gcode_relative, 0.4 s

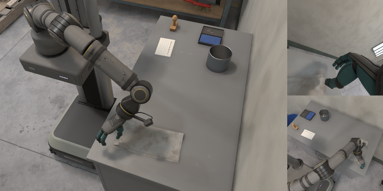R 374 418 44, 11 -10 -99, 75 -64 15, 40, tips 13 13 104, 18 66 105, 3 66 105. Camera 728 668 830, -58 -21 -79, -33 94 0

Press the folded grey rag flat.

G91 G1 X-15.0 Y7.8 Z54.8 A4.7 B5.1 C0.2 S39.9
